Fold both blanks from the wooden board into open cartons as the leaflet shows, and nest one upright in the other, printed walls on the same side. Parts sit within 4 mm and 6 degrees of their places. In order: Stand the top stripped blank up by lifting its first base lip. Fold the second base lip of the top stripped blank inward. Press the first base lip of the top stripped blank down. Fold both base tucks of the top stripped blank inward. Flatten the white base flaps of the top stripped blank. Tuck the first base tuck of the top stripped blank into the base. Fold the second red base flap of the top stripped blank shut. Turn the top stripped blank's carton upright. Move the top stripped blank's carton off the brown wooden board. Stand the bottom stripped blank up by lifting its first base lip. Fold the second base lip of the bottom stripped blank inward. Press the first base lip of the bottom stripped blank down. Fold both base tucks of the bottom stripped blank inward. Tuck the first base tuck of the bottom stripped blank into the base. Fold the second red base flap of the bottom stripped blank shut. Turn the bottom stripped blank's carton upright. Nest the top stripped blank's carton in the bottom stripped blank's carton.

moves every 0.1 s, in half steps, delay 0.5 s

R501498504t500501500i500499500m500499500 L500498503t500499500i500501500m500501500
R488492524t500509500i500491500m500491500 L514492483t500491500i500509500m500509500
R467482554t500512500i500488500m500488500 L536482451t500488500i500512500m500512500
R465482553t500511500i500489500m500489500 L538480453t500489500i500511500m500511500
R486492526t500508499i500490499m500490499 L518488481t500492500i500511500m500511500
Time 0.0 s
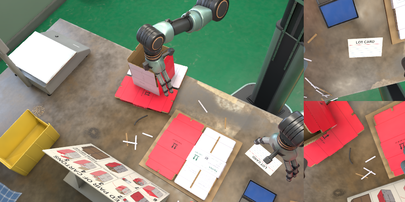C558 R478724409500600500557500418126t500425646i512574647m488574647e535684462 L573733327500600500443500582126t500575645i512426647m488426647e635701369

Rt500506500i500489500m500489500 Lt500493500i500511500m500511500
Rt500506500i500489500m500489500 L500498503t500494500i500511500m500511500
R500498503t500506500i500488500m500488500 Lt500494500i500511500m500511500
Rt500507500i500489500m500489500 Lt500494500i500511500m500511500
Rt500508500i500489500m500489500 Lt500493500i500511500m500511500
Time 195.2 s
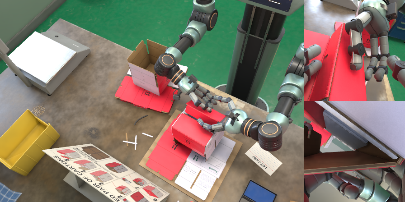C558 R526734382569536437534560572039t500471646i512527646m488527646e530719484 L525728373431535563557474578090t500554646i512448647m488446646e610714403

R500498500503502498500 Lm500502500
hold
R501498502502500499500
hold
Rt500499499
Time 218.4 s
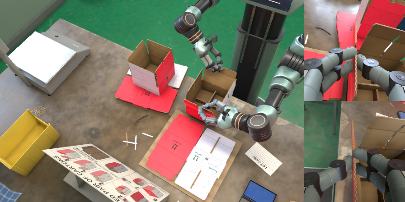C558 R543739431558560445447476419000t500493644i512506646m488505645e555706527 L522739383430543558553477581000t500507644i512495646m488493645e606716413

R501514502503500498500 L510514515
R500506500 L502508503
L500502500500502500500
hold
hold
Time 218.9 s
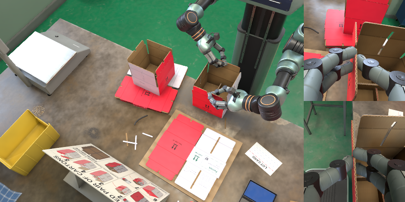C558 R547741437562561451446488417000t500493644i512506646m488505645e557703531 L532742398428544553554489583000t500507644i512495646m488493645e616719433

R501502502t500522487i500481490m500483490 L501502502500500500500t500478487i500518491m500517492
Rt500508496i500493497m500494497 Lt500492496i500507497m500506497
Rt500499500i500501500m500501500 Lt500501500i500499500m500499500
R500498500t500498500i500502500m500502500 L501500502t500502500i500498500m500498500
R495484503t500498500i500503500m500503500 L505488497t500503500i500497500m500497500
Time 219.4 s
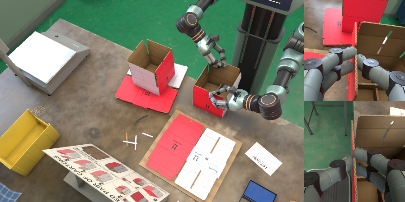C558 R547743437562561451445489417000t500493644i512506646m488505645e556703531 L532743399428544553555490583000t500507644i512495646m488493645e617718435

R491468508t500497500i500504500m500504500 L510472493t500503500i500496500m500496500
R485454514t500487500i500513500m500514501 L518458488t500514500i500485500m500488500
R475452514498498501500t500483500i500518500m500519501 L528456481497500502500t500517501i500481501m500483501
R451468494487486513500t500486501 L544474464480506518500
R425490470474474526500i500509501 L552496452463512531500
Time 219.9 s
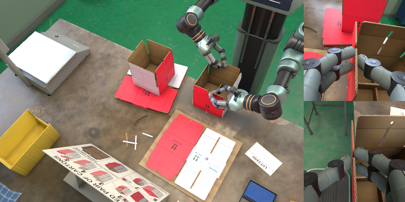C558 R547743437562561451445489417001t500489645i512508646m488507645e556703530 L533743399428544553555490583001t500510644i512493646m488491646e618719435

R413498454469468533500 L548514442454512535500t500503500i500496500
R410498451467464534500i500502500m500502500 L537526440449510536500
R419502446466462532500t500499500i500501500 L528536444448508534500t500501500
R426510438465462530500 L524542446446508531500
R441522429468462528500 L523546447445506526500
